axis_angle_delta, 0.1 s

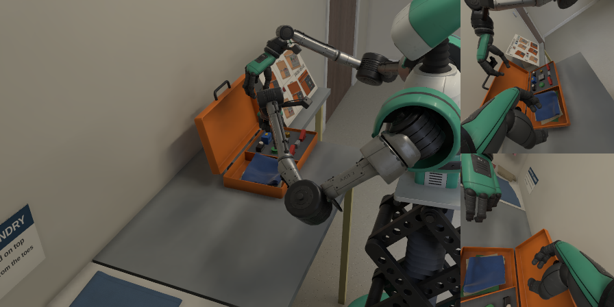R 586 -187 1091, 5 5 -100, 60 80 7, 26, tips 15 26 124, 23 67 126, 6 68 125, -10 40 66, -21 39 59. L 447 10 1038, 1 -1 -100, -35 94 -1, 41, tips 15 -19 124, 24 -75 126, 6 -75 125, -10 -41 66, -22 -39 60. Base. Camera -62 1324 1838, 39 -76 -51, -91 -42 -6

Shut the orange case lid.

right position: 0.5 -0.6 1.9; rotation: 0.12 -0.14 -0.98 9.7; gripper: 2.2; thumb: 0.0 0.3 -0.1; index: 0.0 -0.3 -0.1; middle: 0.0 -0.2 0.0; ring: 0.0 0.0 -0.1; little: 0.0 0.0 0.0
left position: -1.0 3.2 0.8; rotation: 0.07 0.09 0.99 6.0; gripper: 4.9; thumb: 0.0 0.6 0.0; index: 0.0 -0.5 0.0; middle: 0.0 -0.5 0.0; ring: 0.0 0.0 0.0; little: 0.0 0.0 0.0
base: 0.0 0.0 0.0
